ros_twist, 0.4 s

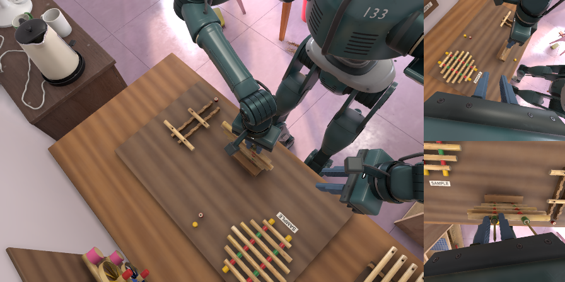R 437 21 986, 0 0 -100, 26 -97 0, 20. L 431 214 1115, 18 -55 -81, -95 -30 0, 25. Base. Camera 679 217 1721, -21 -36 -91, -72 68 -10

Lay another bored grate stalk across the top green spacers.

right_twist: {linear: {x: -0.024, y: -0.011, z: 0.039}, angular: {x: 0.00, y: -0.03, z: 0.11}}
right_gripper: {position: 0.020}
left_twist: {linear: {x: 0.000, y: 0.000, z: 0.000}, angular: {x: 0.00, y: 0.00, z: 0.00}}
left_gripper: {position: 0.025}
cmd_vel: {linear: {x: 0.000, y: 0.000}, angular: {z: 0.000}}
